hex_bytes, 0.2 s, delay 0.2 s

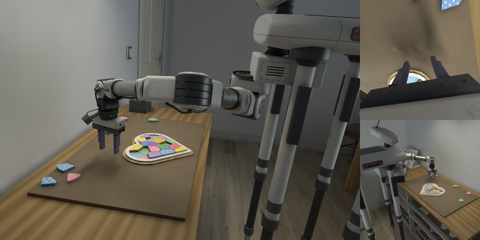R -230 436 882, 0 100 1, -90 0 44, 55. Base. Camera 1332, 2 33 94, 100 -7 0

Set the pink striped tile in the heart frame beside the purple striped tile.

A5587285981E80F83480E800800800
